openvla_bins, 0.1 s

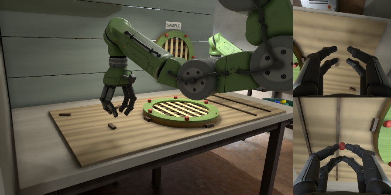R 364 -49 1240, -3 96 27, -80 14 -58, 13, tips 18 -14 146, 18 15 146, -18 6 145, -18 -6 145. L -95 45 755, -3 97 26, -80 13 -58, 24, tips 19 20 146, 18 -20 147, -18 -20 146, -18 20 147. Base. Camera 350, 3 -97 -25

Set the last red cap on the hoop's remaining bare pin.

123 133 110 128 128 128 0 128 128 128 128 128 128 128 128 128 128 128 128 128 128 128 128 128 128 49 128 128 128 128 128 128 128 128 128 128 128 128 128 128 128
